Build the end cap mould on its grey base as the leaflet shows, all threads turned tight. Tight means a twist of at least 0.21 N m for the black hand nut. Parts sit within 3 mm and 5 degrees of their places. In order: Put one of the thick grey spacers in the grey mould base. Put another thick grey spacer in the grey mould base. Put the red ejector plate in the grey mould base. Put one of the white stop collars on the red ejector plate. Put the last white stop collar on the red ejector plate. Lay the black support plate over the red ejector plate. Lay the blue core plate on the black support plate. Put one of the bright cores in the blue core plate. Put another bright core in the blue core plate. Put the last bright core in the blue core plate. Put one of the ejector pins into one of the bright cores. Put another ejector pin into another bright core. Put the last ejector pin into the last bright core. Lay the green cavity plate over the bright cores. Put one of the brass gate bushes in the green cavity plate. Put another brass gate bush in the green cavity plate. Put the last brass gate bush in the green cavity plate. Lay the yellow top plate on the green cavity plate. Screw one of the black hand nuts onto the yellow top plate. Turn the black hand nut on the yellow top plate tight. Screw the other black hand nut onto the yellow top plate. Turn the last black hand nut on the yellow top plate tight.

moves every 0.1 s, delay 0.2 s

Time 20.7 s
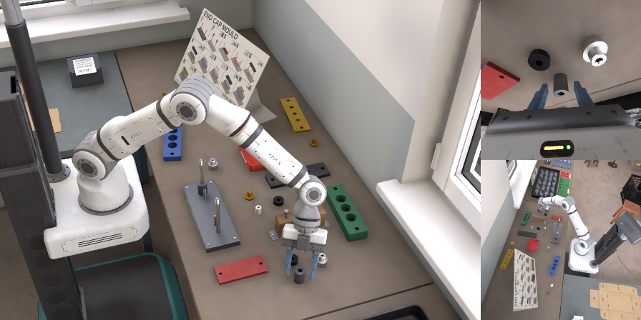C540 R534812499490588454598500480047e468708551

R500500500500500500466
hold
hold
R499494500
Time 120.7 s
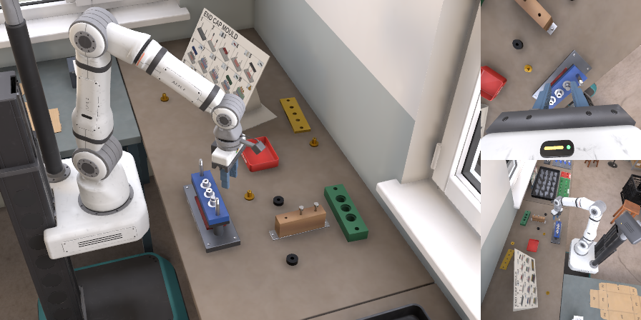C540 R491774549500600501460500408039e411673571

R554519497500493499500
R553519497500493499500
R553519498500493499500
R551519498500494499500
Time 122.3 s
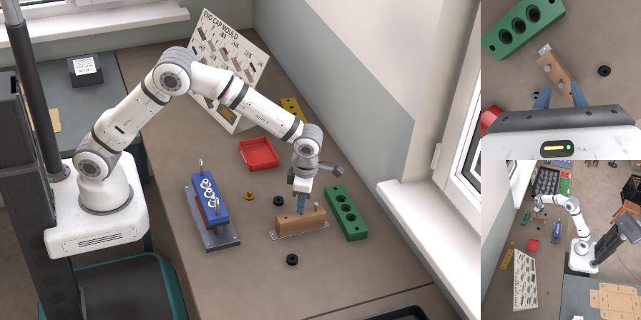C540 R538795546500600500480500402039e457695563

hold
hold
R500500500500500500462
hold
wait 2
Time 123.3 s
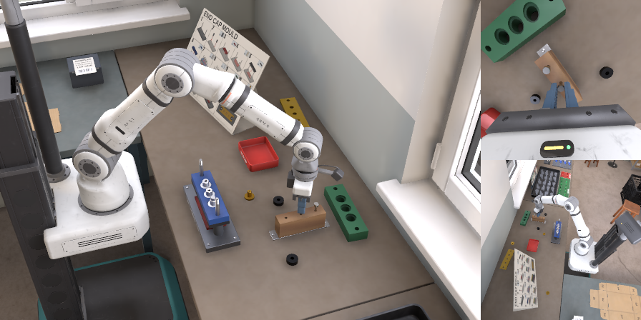C540 R538797546500600500480500402014e458696563

R499494500
R499484500
R500470500
R501458500
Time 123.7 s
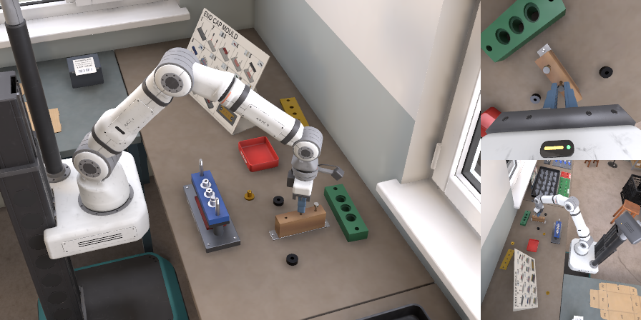C540 R538796546500600500480500402013e457695563

R494453501500501500500
R483455503500503500500
R470464506500504501500
R460475508500505501500
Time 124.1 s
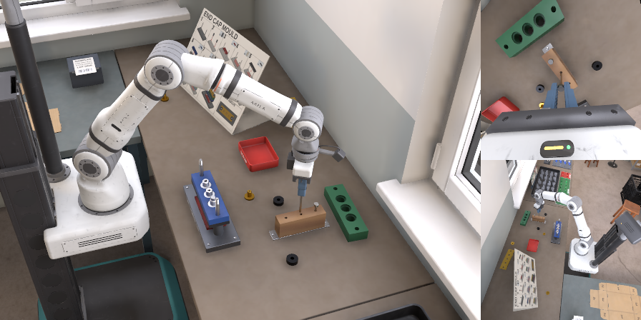C540 R536779546501600500479500402013e452691564

R453486510500506500500
R449492510500506500500
R448495510500506501500
R449497510500506501500
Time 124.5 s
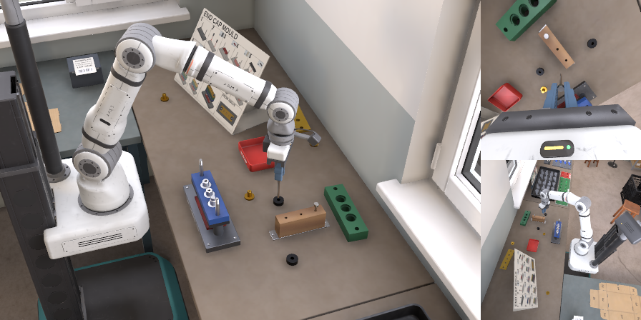C540 R519769550501600500471500404013e435681567

R449498511500506501500
R448499511500506501500
R449499510500506500500
R450499510500506500500
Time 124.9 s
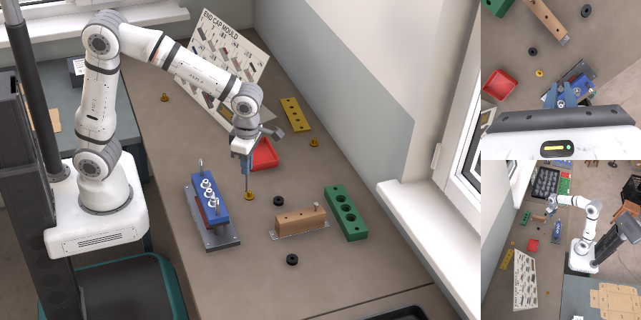C540 R497768554500600500463500407013e416674571

R456499509500505501500
R466499507500503501500
R479499504
hold
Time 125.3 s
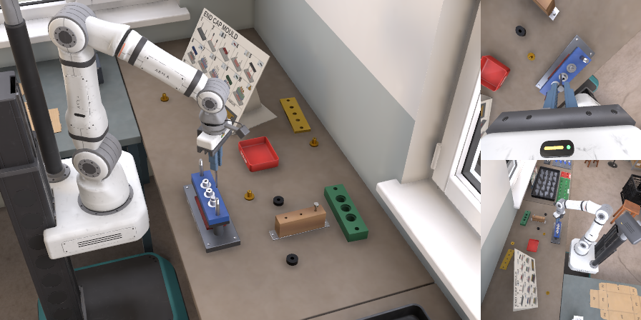C540 R477768558500600500456500410013e396672575

hold
R501500500
hold
R500502500
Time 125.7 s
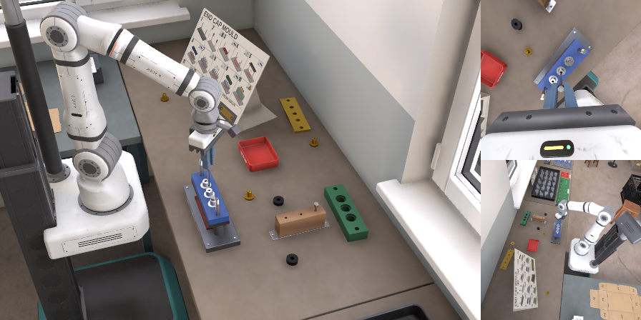C540 R473768559500600500456500410013e390672576

R500507500501500501500
R500510500
R501511500
R500514500
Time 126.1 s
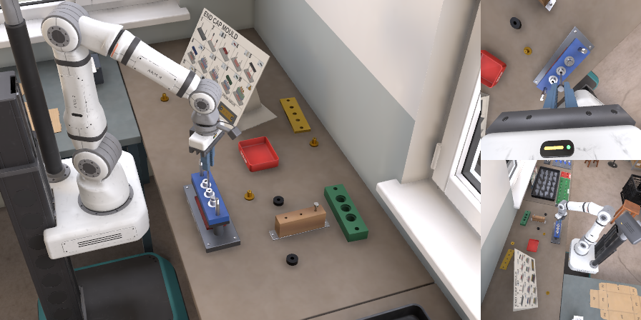C540 R473770559499600501456500410013e391672576

R500520500
R500523500
R500522499
R500522499
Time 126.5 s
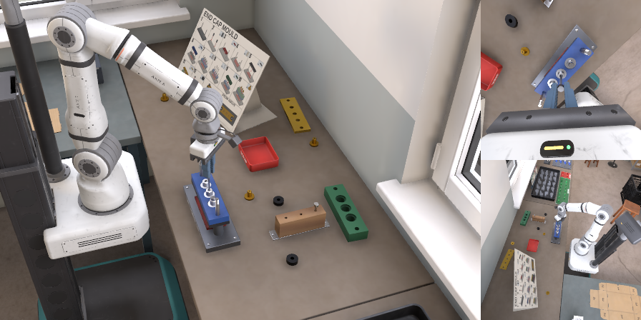C540 R474777559499600501456500410013e395672575

R500525500
R500525500
R500519500
R500511500
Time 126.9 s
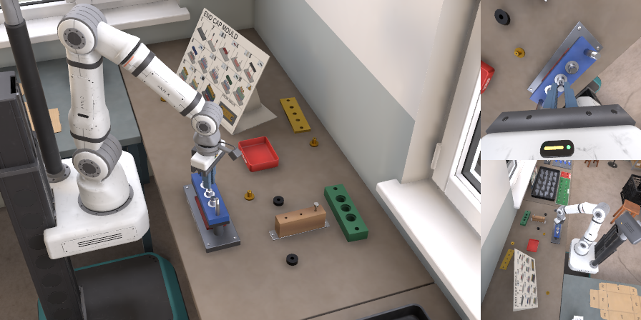C540 R474787559499600501456500410013e401672574

hold
hold
R500502500500500500514
hold
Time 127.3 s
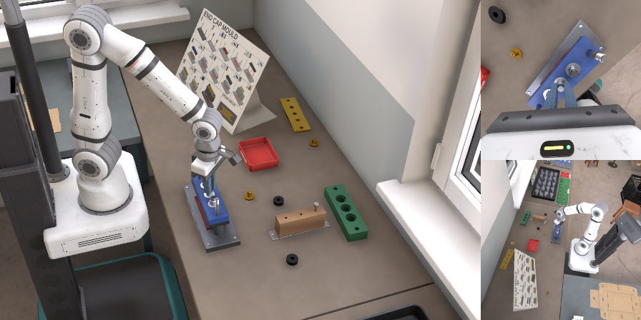C540 R473791559499600501456500410013e405672573

hold
hold
R500498500
R503490499
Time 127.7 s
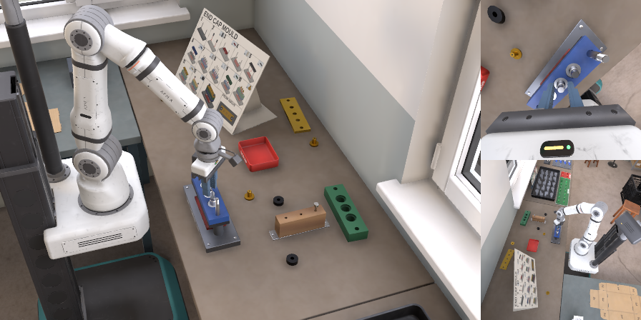C540 R474792559499600501456500410027e405673573

R510483499500500500512
R527485497
R543491495
R552498494
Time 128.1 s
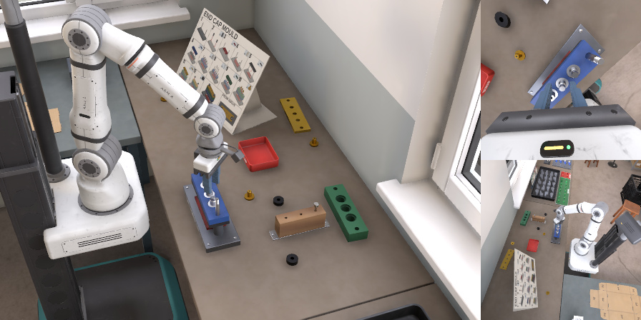C540 R476787558499600501456500410039e404672573

R554501494
R554503494
R554504493
R553504493
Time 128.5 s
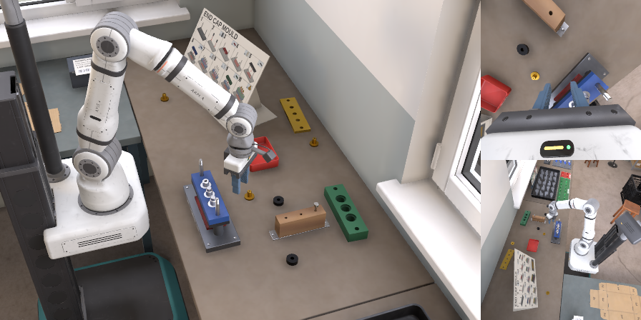C540 R498786556499600501456500410039e421676570

R553505494
R554505494499500499500
R554505494
R553504494
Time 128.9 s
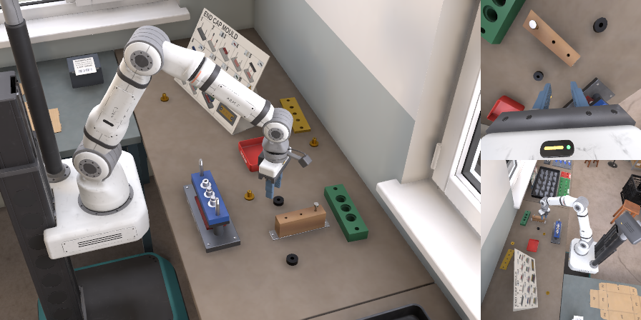C540 R521788553499600501456500410039e440683567

R550504494
R541504495
R530503497
R515501498500500498500
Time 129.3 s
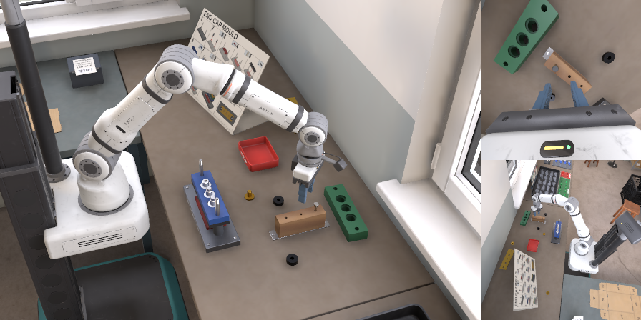C540 R543789551499600500456499410039e457695565

R505500499
hold
hold
R499507499
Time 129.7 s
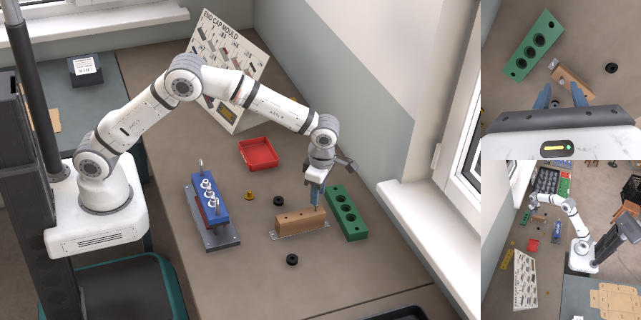C540 R549790550500600500456500410039e463700564

R499514498
R500518498
R500515499
R500508500
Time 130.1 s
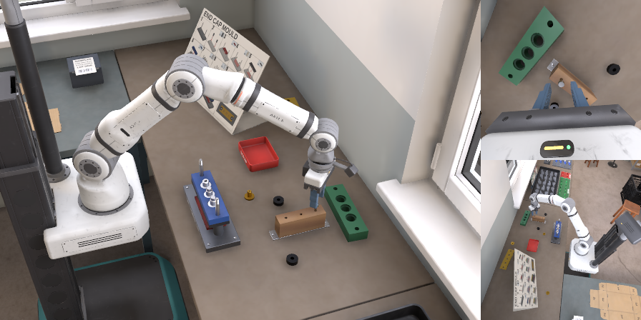C540 R549794550500600500456500410039e464701564

hold
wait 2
R499500500500500500462
hold
R500499500
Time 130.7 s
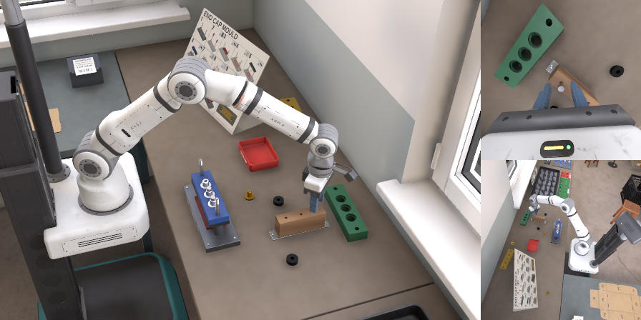C540 R549797549500600500456500410039e465702564

hold
hold
hold
hold
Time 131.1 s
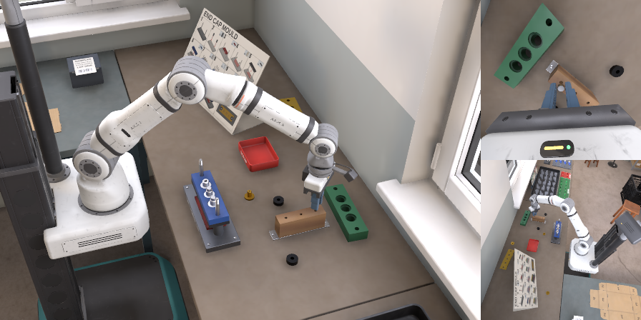C540 R549797550500600500456500410014e465702564

hold
R500494500
R500484500
R500470500
R500456500
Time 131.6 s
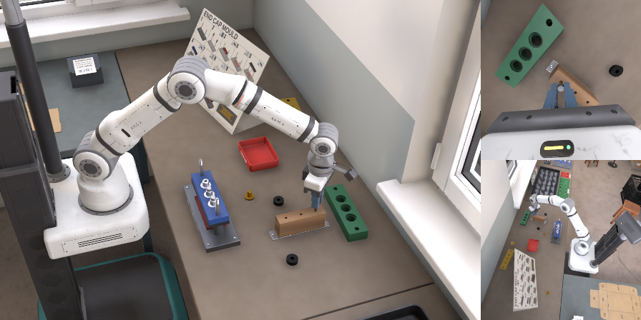C540 R549796550500600500456500410013e464702564

R493452501
R481455504
R467465508
R456476511
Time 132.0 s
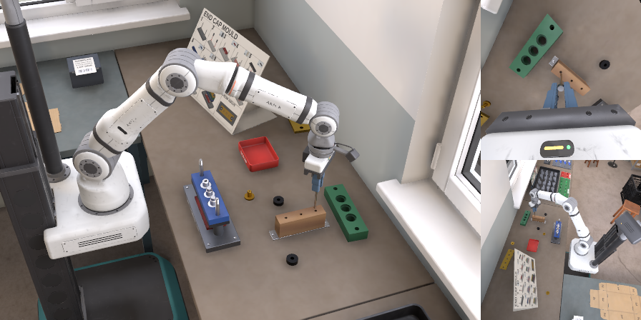C540 R547778550501600500455500410013e460697565

R450487512
R448493512
R448496513
R447498513
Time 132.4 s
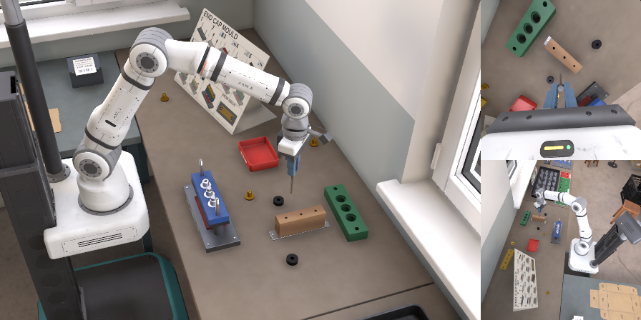C540 R528769554501600500455500410012e443685568

R447499513500500501500
R448499513
R448498513
R447498512
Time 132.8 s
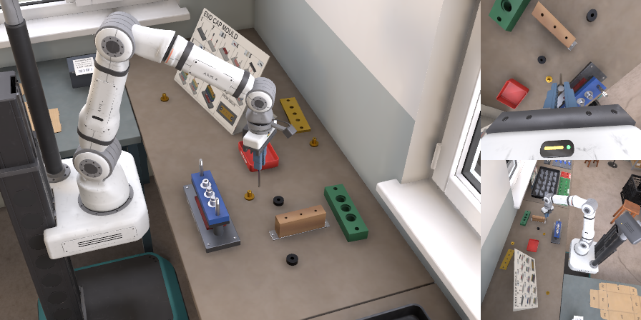C540 R506769560501600500455500410012e423676571

R447498512
R449499512
R455499511
R465499509
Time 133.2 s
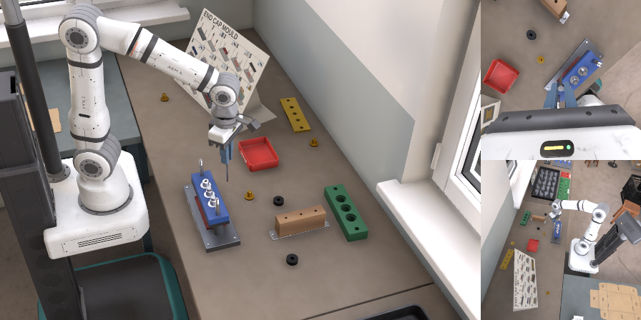C540 R483768565501600500455500410012e402672574

R478500506
R491500502
hold
hold
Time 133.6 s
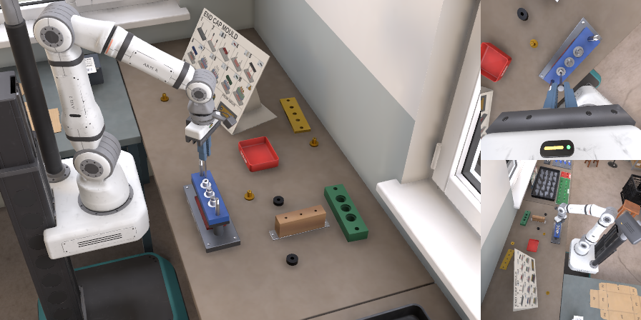C540 R470768568500600500455500410012e386672576

hold
R500504501
R500509501500500501500
R500511501
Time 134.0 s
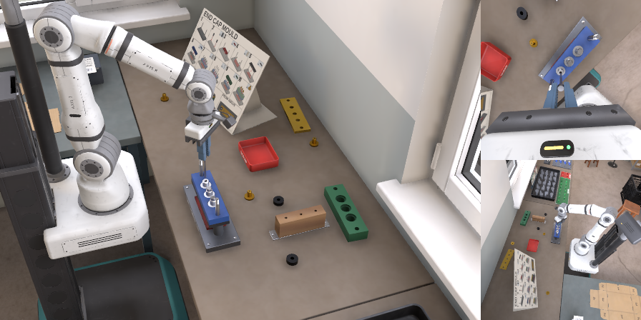C540 R470768568500600500455500410012e386672576

R501511500
R500516500
R500522500
R500523500
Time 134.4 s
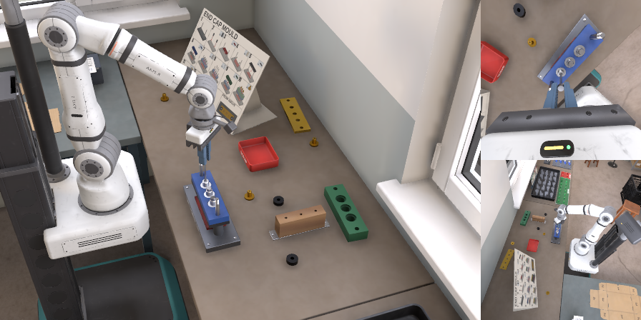C540 R470773568499600500455500410012e389672576

R500521500
R500524499
R500526499
R500522500
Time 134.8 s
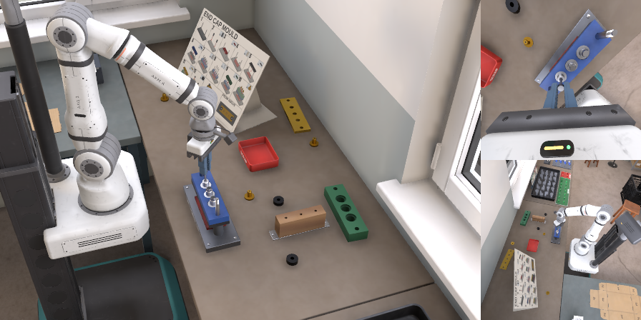C540 R470783568499600500456500410012e394672575

R500515500
R500507500
R500502500
hold
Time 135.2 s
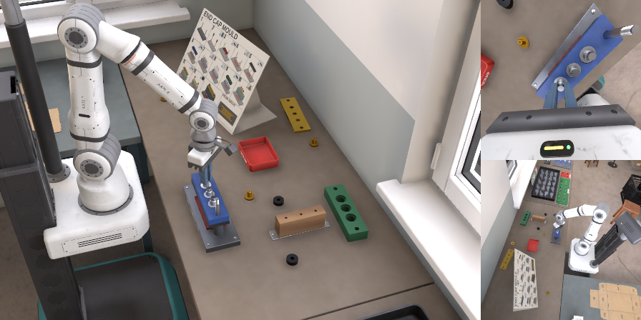C540 R471791568499600500456500410012e401672575

hold
R500502500500500500514
hold
hold
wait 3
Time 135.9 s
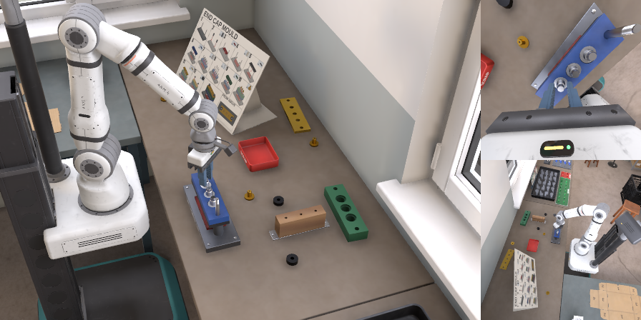C540 R471791568499600500456500410026e401672575

R501493500500501500540
R502483500500502500540
R513476499499504499537
R532477498499508498500
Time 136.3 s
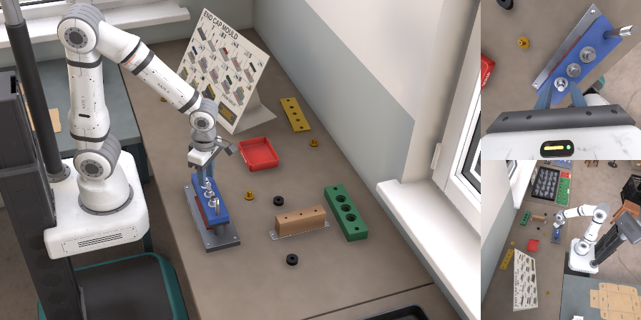C540 R471789568499600500455500411040e400672575

R549485498499511498500
R556495498499512498500
R556503498498513498500
R556508497498514498500
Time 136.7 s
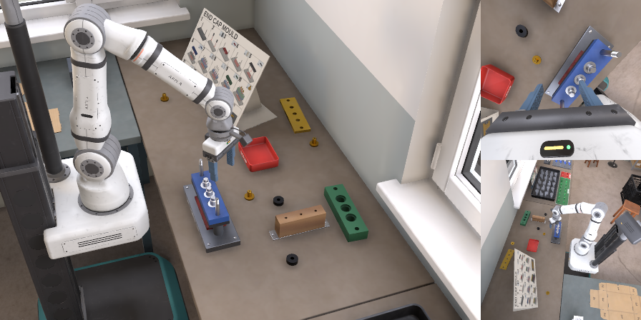C540 R486781568502600499444500417072e404672575

R557510497498514497500
R557510497498515497500
R556510497497515497500
R556511497497515497500
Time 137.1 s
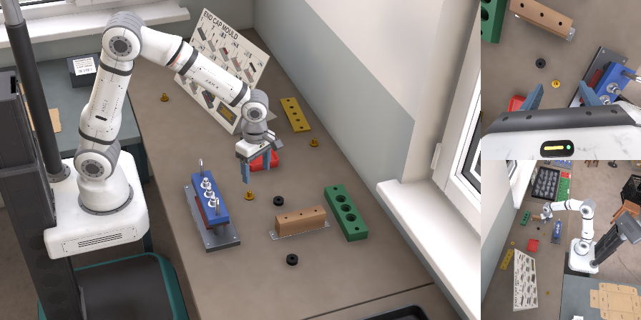C540 R510784567504600495428499430072e426677574

R556511498497515497500
R556511497497515498500
R556511497497514498500
R556510497498514498500
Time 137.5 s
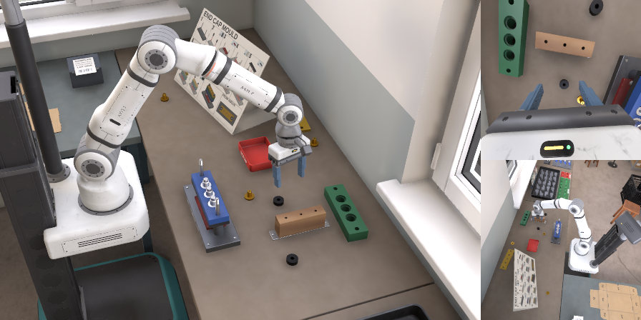C540 R533789566505599490415499448072e446686574

R555510497498513498500
R555510497497512498500
R549510498497510499500
R538507499498507499500
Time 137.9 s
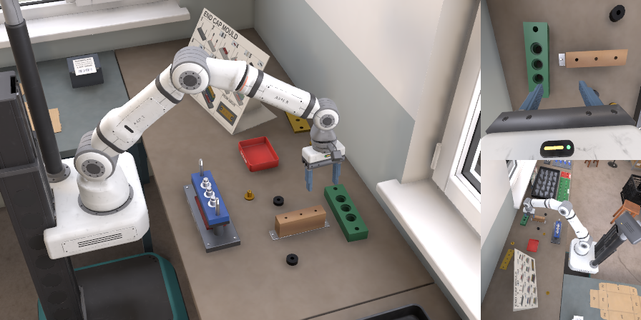C540 R557793564504599486406499466072e465701574

R524504498499504499500
R510501499
hold
R500499500
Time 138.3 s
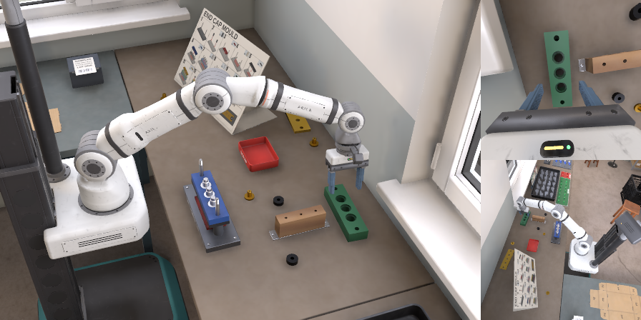C540 R571796564504598483403499475072e478717575

hold
hold
R499508499
R499516499
R500525498
